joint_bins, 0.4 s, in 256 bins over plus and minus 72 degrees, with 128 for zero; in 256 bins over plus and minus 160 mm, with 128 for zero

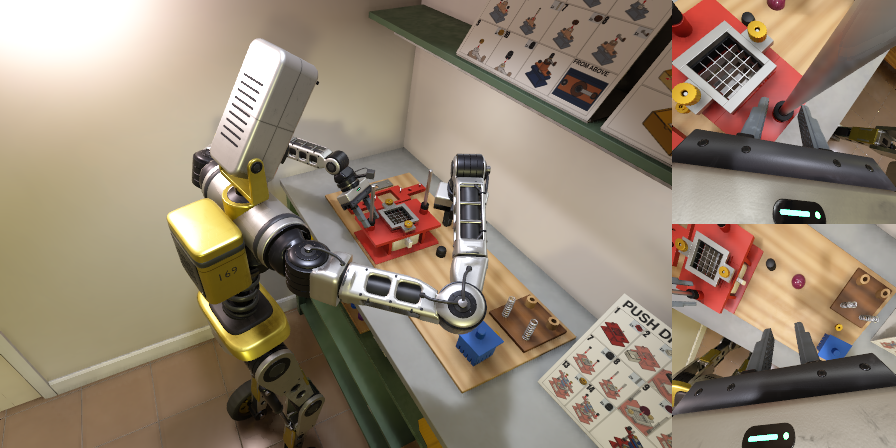R joints 87 61 -59 105 92 -101 14, 455 -277 306, 26 14 -96, 50 -87 0, 30. L joints 74 40 -85 109 81 -49 -8, 441 7 130, 17 -62 -77, -96 -27 0, 42. Torso joints 473. Base. Camera -258 -700 987, 46 59 -66, 79 -62 0

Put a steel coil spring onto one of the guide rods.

123 132 125 127 118 135 141 83 132 133 128 129 133 123 128 97 131 128 128 128
